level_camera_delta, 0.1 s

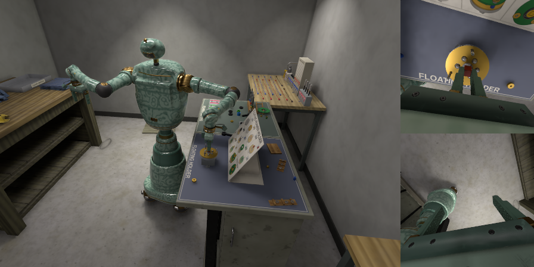R -839 625 1452, 0 100 0, -93 0 38, 110. L 62 748 1060, 1 100 0, -11 0 -99, 15. Base. Camera 849, 1 52 85, 100 -1 0

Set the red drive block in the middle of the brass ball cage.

R500500500 L500507500500500500485 B500500500
